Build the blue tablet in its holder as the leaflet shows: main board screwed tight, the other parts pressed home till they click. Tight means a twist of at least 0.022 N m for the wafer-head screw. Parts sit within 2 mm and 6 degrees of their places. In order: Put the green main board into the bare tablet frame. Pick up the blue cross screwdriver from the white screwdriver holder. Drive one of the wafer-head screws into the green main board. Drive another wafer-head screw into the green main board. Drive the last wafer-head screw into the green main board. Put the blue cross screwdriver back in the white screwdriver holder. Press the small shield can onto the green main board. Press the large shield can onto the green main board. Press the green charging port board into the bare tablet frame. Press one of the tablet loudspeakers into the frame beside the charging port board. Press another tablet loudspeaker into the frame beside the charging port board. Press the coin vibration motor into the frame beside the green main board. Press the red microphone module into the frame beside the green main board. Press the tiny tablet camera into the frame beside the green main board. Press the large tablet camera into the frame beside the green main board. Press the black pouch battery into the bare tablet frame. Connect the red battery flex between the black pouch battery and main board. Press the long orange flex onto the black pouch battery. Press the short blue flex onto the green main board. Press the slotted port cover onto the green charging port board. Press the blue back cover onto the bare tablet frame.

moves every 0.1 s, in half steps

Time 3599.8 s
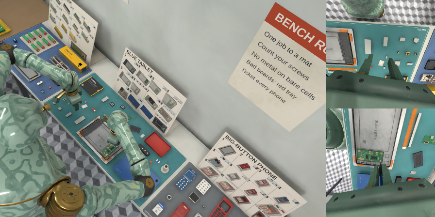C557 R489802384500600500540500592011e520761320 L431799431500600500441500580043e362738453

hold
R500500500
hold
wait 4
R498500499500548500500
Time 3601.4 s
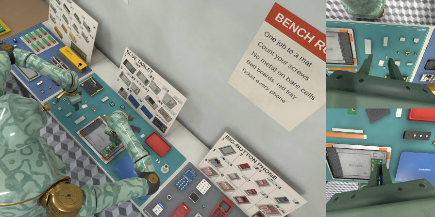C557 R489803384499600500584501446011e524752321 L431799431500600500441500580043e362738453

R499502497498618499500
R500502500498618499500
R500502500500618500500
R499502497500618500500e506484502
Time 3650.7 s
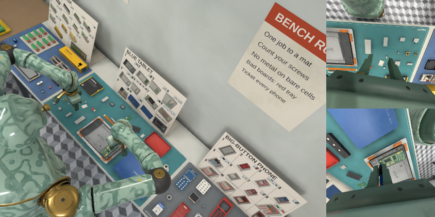C557 R489804383492599514414500449011e531729316 L431799431500600500441500580043e362738453

R498508499499530502500
R496508498500536500500
R496506498500540500500
R496506498499540502500
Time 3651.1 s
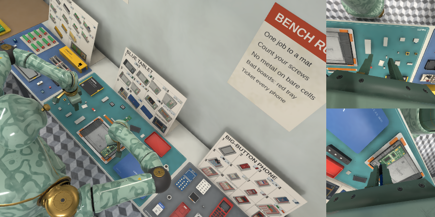C557 R489804382496599516404500471011e531728317 L431799431500600500441500580043e362738453

R496508498499540502500
R496508498500532500500
hold
hold
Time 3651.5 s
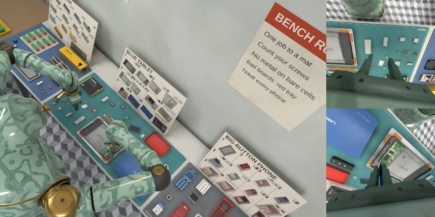C557 R488804382499599517400501492011e530727318 L431799431500600500441500580043e362738453

hold
hold
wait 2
R498508499499510502500
R496508498499524502500
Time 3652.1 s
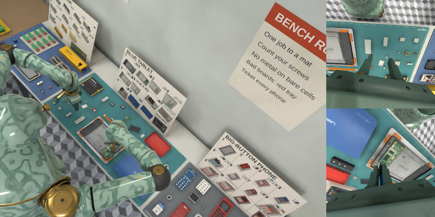C557 R488804382499599517400500494011e530727318 L431799431500600500441500580043e362738453

R496508498499536502500
R496506500497540501500
R496508500497540501500
R496508500499540502500
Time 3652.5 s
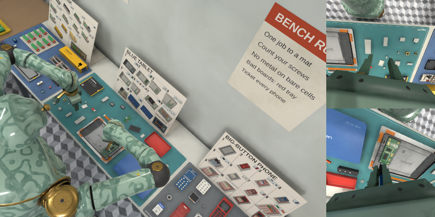C557 R488804382504599516402501521011e529725321 L431799431500600500441500580043e362738453

R496508500501540503500
R496506500501540503500
R496506500499540502500
R496506500499540502500
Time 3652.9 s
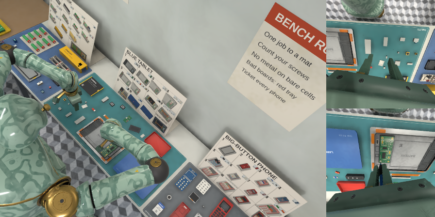C557 R488804383509599514412501548011e528723324 L431799431500600500441500580043e362738453

R496508500501540503500
R496508500501540503500
R495508502499540502500
R495508502499540502500
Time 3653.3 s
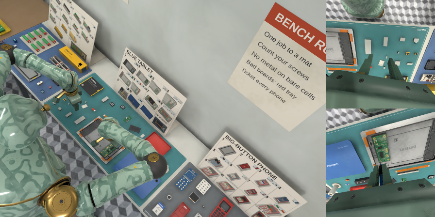C557 R487804383513599511430501571011e526722328 L431799431500600500441500580043e362738453

R497508501501530503500
R497508501501516503500
hold
hold
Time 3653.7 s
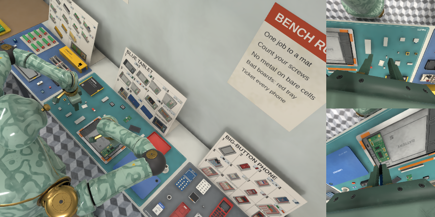C557 R487804383514599509441501580011e525721330 L431799431500600500441500580043e362738453

hold
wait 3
R500494500
R500488500
R503488499501500503500
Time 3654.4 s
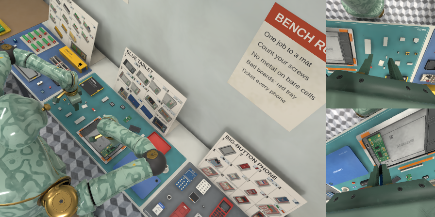C557 R487803383513599509441500580011e525720329 L431800431500600500441500580043e362738453

hold
hold
hold
R504494500500474500500
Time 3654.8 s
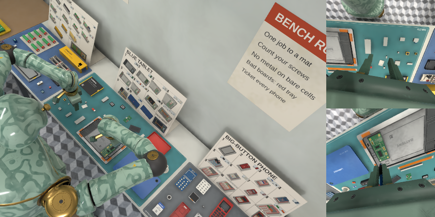C557 R487802383513599510441500580011e526720328 L431799431500600500441500580043e362738453

R510486498500446500500
R517484496500420500500
R521486496500404500500
R524492499500394500500
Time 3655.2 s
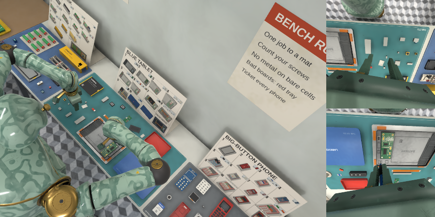C557 R491799383506599515408500539011e530722320 L431799431500600500441500580043e362738453

R527496503500392500500
R529498504500392500500
R530498502500394500500
R528500501500394500500
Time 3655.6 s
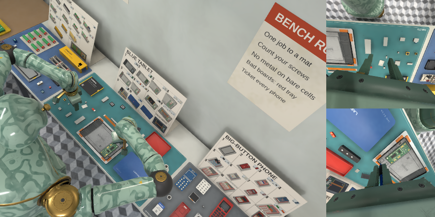C557 R496799383495599515404499472011e532727312 L431799431500600500441500580043e362738453

R528500501503392499500
R527500503503392499500
R527500503501392498500
R529500504500392500500
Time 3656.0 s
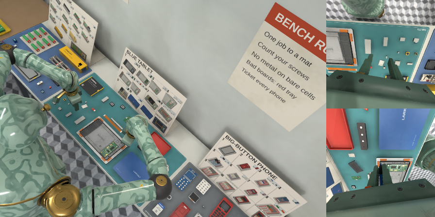C557 R502799384485599508451500413011e532731312 L431799431500600500441500580043e362738453

R529498504500392500500
R527500503500392500500
R527500503501394498500
R527500503501394498500
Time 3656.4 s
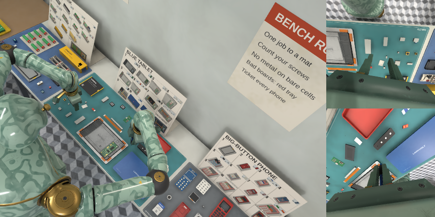C557 R509799385484599494536500407011e530735317 L431799431500600500441500580043e362738453

R529498504500392500500
R529498504500392500500
R527500503500394500500
R526500500503394499500e493514510
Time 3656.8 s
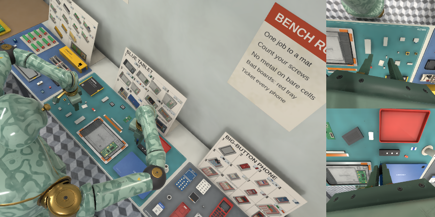C557 R515799385493599484591500460011e528738322 L431799431500600500441500580043e362738453

R526504500503394499500e496516505
R522508500500394500500
R515512500500400500500
R509512499500422500500
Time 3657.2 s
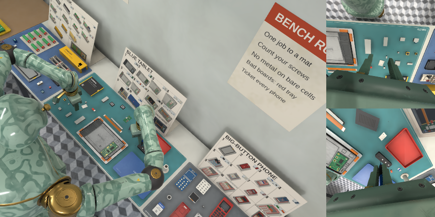C557 R519801386505599485594500534011e527743322 L431799431500600500441500580043e362738453

R505510498500446500500
R503506499500472500500
R501502498500490500500
hold
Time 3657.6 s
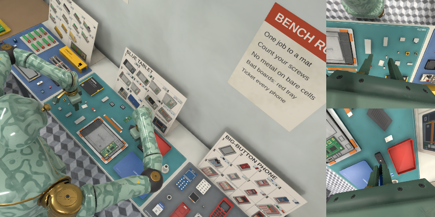C557 R520802386509599486582500557011e526746321 L431799431500600500441500580043e362738453

hold
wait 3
R501500498
R501502498
R500506500498498499500
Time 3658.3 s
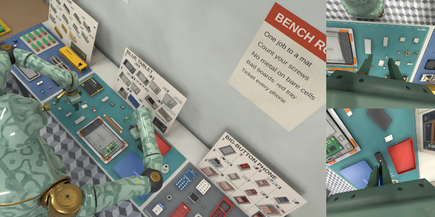C557 R520802385509599486583500556011e526746321 L431799431500600500441500580043e362738453

R500506500
hold
hold
hold
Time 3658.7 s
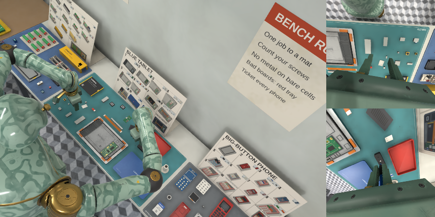C557 R521803385509598486582501557011e526746322 L431799431500600500441500580043e362738453

R498496499
R498494499
R498492499
R498490499
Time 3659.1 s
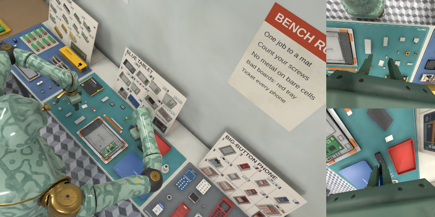C557 R520803385509599486582501557011e526746322 L431799431500600500441500580043e362738453

R484480496500494500500
R465474491500486500500
R432480486500474500500
R406492482500464500500
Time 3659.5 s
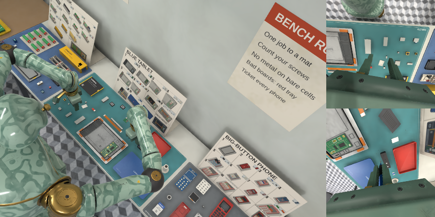C557 R513799384511599487576500565011e527744321 L431799431500600500441500580043e362738453

R392496478500460500500
R390498477499458502500
R389498479499458502500
R389500481497458501500
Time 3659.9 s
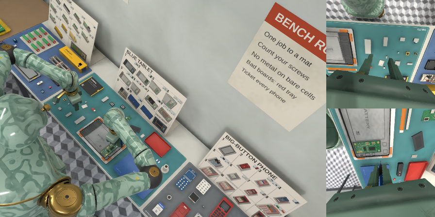C557 R490798379515599491553500585011e525744325 L431799431500600500441500580043e362738453

R389500481498458499500
R398502480500460500500
R430512486499472502500
R462522493499486502500
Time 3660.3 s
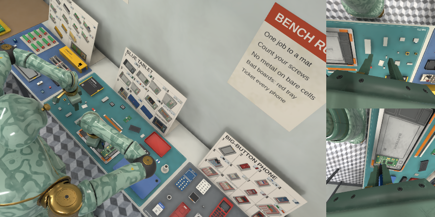C557 R470799376517598495528500596011e519746335 L431799431500600500441500580043e362738453

R486518498
hold
hold
hold
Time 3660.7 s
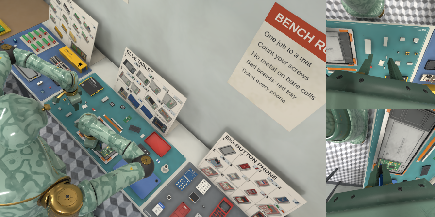C557 R469802376516599495527500596011e518748335 L431799431500600500441500580043e362738453

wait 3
R499502497
R499504497
R501504498
R500504500
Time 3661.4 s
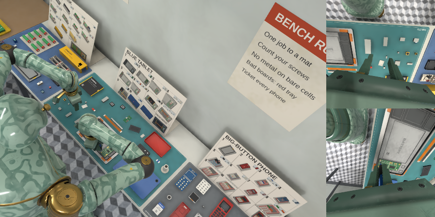C557 R469802375516599495527500596011e518748335 L431799431500600500441500580043e362738453

hold
R498502499
hold
hold
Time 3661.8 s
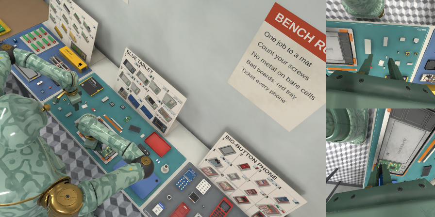C557 R468803375516599495527500596011e518749335 L431799431500600500441500580043e362738453

hold
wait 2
R502500501502546501500
R504502502502594501500e501478507
R505500504500614500500
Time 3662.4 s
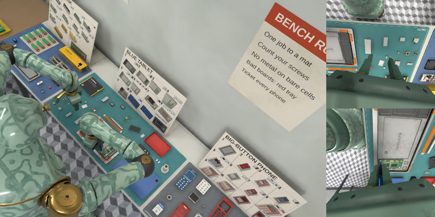C557 R469803376514599491556500583011e518746336 L431799431500600500441500580043e362738453

R505500504500614500500
R506500502500616500500
R506500501502616501500
R507500499502616501500
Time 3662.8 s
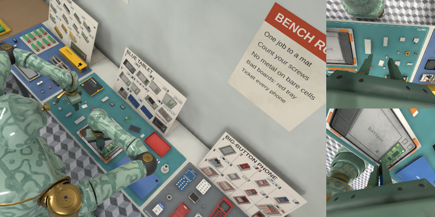C557 R470803376502599483599500512011e520741335 L431800431500600500441500580043e362738453

R507500499501614498500e520490474
R505500498501614498500
R504500495503616497500
R503500493504616495500
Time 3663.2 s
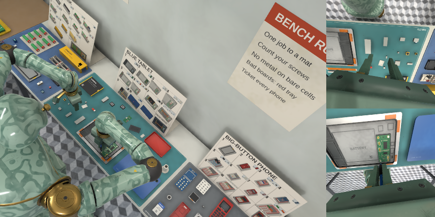C557 R471803376489599489575500434011e525738329 L431799431500600500441500580043e362738453

R501500492505616493500
R501500494502616494500
R498500495501616494500
R498500495499616493500
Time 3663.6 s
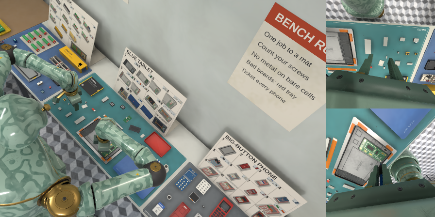C557 R471803375489599501500501400011e528734324 L431799431500600500441500580043e362738453

R497500497498616495500
R496500498495616496500
R496500498493616495500e490478524
R496500500493616495500
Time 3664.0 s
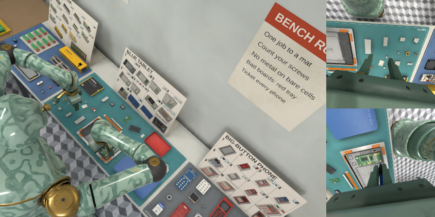C557 R471803375496600505425500434011e527728327 L431799431500600500441500580043e362738453

R496500498494616498500
R497500501494616499500
R499500502493616501500
R499500502495616502500
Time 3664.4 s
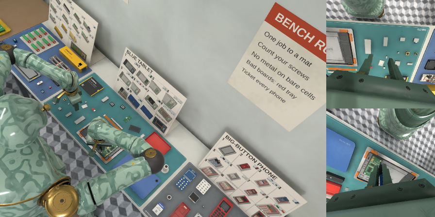C557 R470803375500600501401500512011e524723332 L431800431500600500441500580043e362738453

R500500500499616502500
R499500497502616501500e496482505
R498498499500616500500
R500498500499616502500
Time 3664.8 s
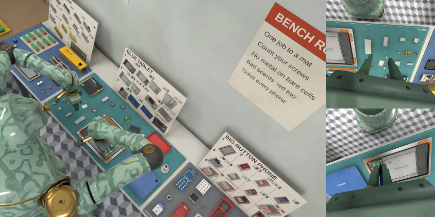C557 R471803375501600500443500582011e522718334 L431800431500600500441500580043e362738453

R500500500501608503500
R499500497502570501500
hold
R498498499500504500500
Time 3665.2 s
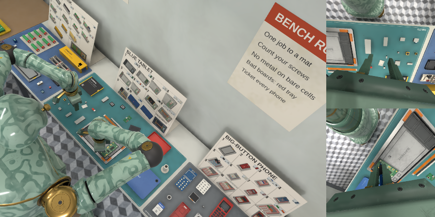C557 R471803375500600501492499600011e521715335 L431799431500600500441500580043e362738453

hold
hold
R500494500
R501490498500492500500
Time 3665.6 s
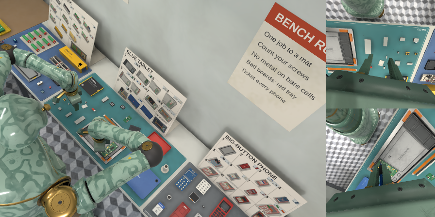C557 R470803375500600501492499600011e522714335 L431799431500600500441500580043e362738453

R500492500500454500500
R498496499500412500500e508522492
R497498501498390499500
R497500501499386497500
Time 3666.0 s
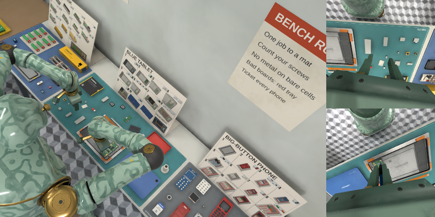C557 R470802375500600500434500575011e523717334 L431799431500600500441500580043e362738453

R500500500501386498500
R500498500500386500500
R499498497500384500500
R498500499500384500500e506530492
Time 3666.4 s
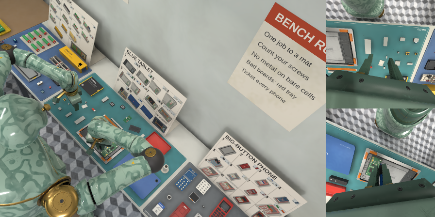C557 R470802375500600500400500501011e524722332 L431799431500600500441500580043e362738453

R500500500500386500500
R498500499499386497500
R499500497501384498500
R499500497500384500500
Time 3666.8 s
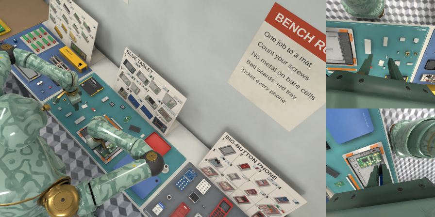C557 R470802375500600500425500434011e525727331 L431799431500600500441500580043e362738453

R501500498500384500500
R499500497501386498500
R498498499500386500500e501528492
R500498500500384500500
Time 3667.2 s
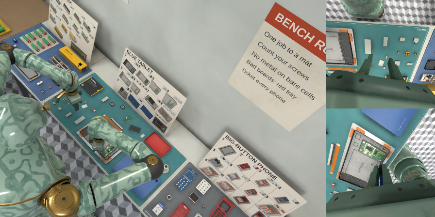C557 R470802375500600500510500400011e525732329 L431799431500600500441500580043e362738453

R501500498500384500500
R499500497501386498500
R499500497501386498500
R501500498500384500500
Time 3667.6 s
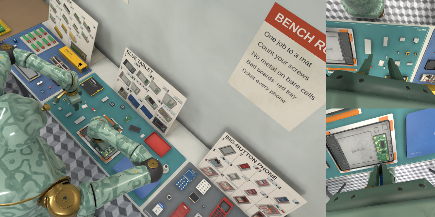C557 R470802375500600500574500433011e525737328 L431799431500600500441500580043e362738453

R501500498500384500500
R502498501500384500500e499530493
R500498500500384500500
R500500500500386500500
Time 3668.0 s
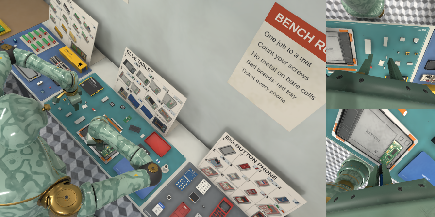C557 R470802375500600500598500521011e525743326 L431799431500600500441500580043e362738453

R500500500501386498500
R500500500500386500500
R500498500500396500500
R501500498500410500500
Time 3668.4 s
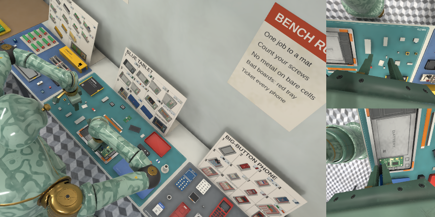C557 R471802375500600501555500584011e524747325 L431799431500600500441500580043e362738453

R500500500500432500500
R498500499500452500500
R498498499501474498500
hold
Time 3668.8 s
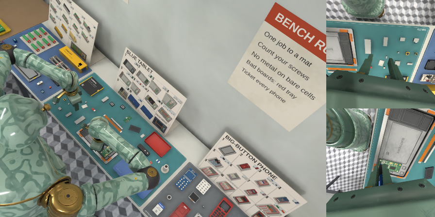C557 R470802375500600501528499596011e524750325 L431799431500600500441500580043e362738453

hold
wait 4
R500502500
R500504500
R500504500
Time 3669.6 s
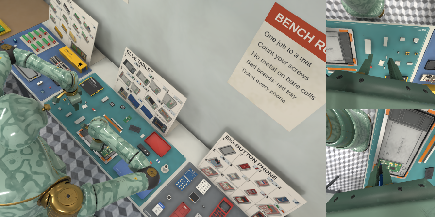C557 R470802375500600501527499596011e523750325 L431799431500600500441500580043e362738453

R500504500500498500500
hold
hold
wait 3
R501500498
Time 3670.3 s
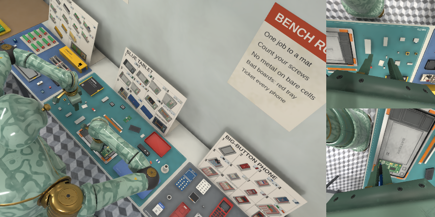C557 R471803375500600501527499596011e523750325 L431799431500600500441500580043e362738453

Re498508495
R501500498
hold
hold
hold
